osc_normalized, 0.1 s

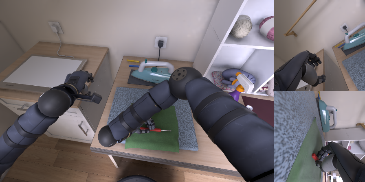R 383 -53 780, -10 -68 -72, 95 -29 14, 3, tips 16 40 123, 21 62 126, 4 53 123, -13 53 121, -27 55 109. L 501 204 952, 43 1 -90, -90 0 -43, 39, tips 15 -20 124, 21 -74 125, 4 -74 125, -13 -75 122, -28 -77 110. Base. Head 0 50. Camera 127 0 1369, 64 0 -77, 0 -100 0

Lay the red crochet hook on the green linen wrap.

[0.000, 0.000, 0.000, 0.000, 0.000, 0.000, 0.91, -0.003, -0.019, 0.004, 0.000, 0.025, 0.003, 0.000, 0.014, 0.001, 0.000, 0.013, 0.000, 0.000, 0.013, 0.000, 0.000, 0.000, 0.000, 0.000, 0.000, 0.000, 0.17, 0.000, 0.000, 0.000, 0.000, 0.000, 0.000, 0.000, 0.000, 0.000, 0.000, 0.000, 0.000, 0.000, 0.000, 0.000, 0.000, 0.000, 0.000, 0.000, 0.000]
